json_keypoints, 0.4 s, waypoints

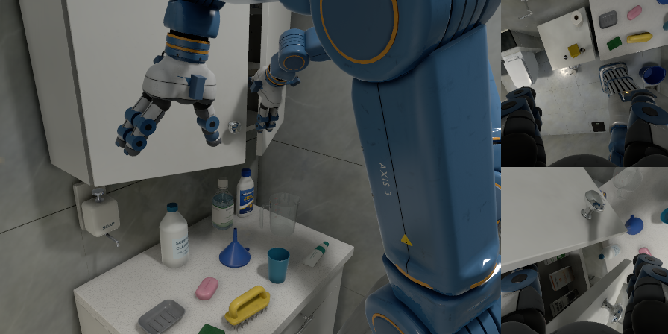R 609 -242 1467, 65 -26 -71, -66 26 -70, 115, tips 0 -72 116, 15 70 117, -15 70 117. L 421 201 1524, 12 13 -98, -19 -97 -16, 115, tips 0 72 116, 15 -71 117, -15 -71 117. Camera 6 542 1704, 57 -72 -40, -78 -63 3
{"right": {"points": [530.4, -210.5, 1551.7, 653.1, -260.1, 1514.0, 564.5, -224.5, 1419.1], "thumb": [0.0, -71.7, 115.7], "index": [15.3, 70.5, 117.4], "middle": [-15.3, 70.5, 117.4]}, "left": {"points": [407.0, 185.2, 1641.9, 408.4, 136.1, 1513.4, 434.3, 266.5, 1534.3], "thumb": [0.0, 72.0, 115.6], "index": [15.2, -70.7, 117.3], "middle": [-15.2, -70.7, 117.3]}}

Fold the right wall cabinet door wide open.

{"right": {"points": [495.7, -232.5, 1552.0, 615.9, -288.0, 1514.8, 529.6, -248.1, 1419.6], "thumb": [0.0, -71.6, 115.8], "index": [15.3, 70.4, 117.4]}, "left": {"points": [411.6, 62.9, 1597.6, 421.9, 33.9, 1463.5, 471.7, 150.0, 1509.7]}}
